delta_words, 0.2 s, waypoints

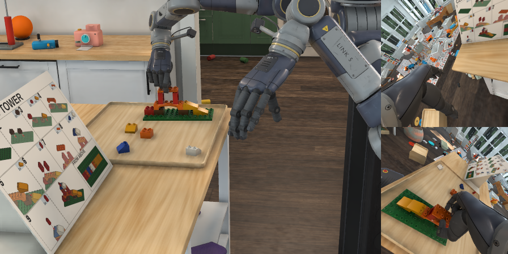R -93 530 1718, 4 100 0, -7 1 -100, 16, tips 17 25 107, 17 67 108, 6 45 63, -10 43 56, -22 42 51. L 115 385 1020, 0 100 0, 78 1 62, 96, tips 15 12 123, 21 -106 124, 4 -106 125, -13 -107 122, -28 -104 102. Base. Camera 617, -1 36 93, 100 4 0

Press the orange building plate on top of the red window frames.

R down 7 tipaway 0 close 16t499517491i503482491m500500500r500500500l501499501 L left 1
